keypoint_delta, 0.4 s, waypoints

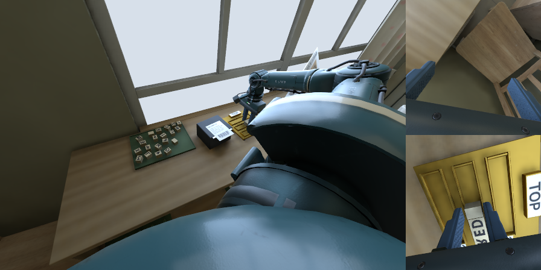R 218 472 573, -1 100 -1, -51 0 86, 30. L -507 242 124, 0 100 0, -65 0 -76, 110. Base. Head -50 45. Camera 1292, 0 71 71, 100 0 0

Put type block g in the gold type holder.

R441437471490501495513501505 L500500500 B500500500
